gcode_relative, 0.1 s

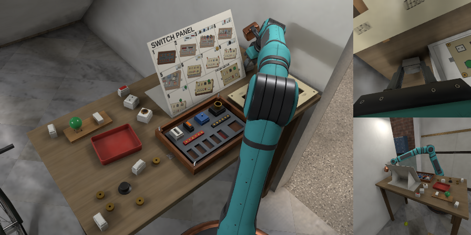R 424 -721 871, 32 -13 -94, 37 93 0, 43. Base. Camera -13 387 1710, 42 -55 -72, -78 -62 2

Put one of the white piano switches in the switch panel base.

G91 G1 X-0.7 Y-0.7 Z0.7 A0.0 B0.0 C0.0 S34.0
